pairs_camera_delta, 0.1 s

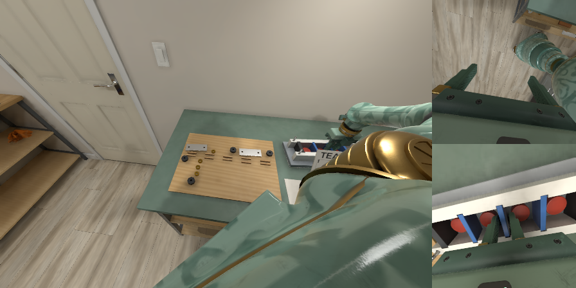R 553 27 700, 0 66 75, 100 3 -2, 23. L -417 184 196, 0 66 75, 99 9 -9, 110. Base. Head -37 49. Camera 1465, 0 -66 -75

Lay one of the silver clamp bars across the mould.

R: position x=-1 y=-6 z=-8 rotation rx=+0.1 ry=+0.0 rz=+0.2 | L: position x=+0 y=+0 z=+0 | base forward=+0 left=+0 turn_left=+0.0 | head pan=+0.1 tilt=+0.0
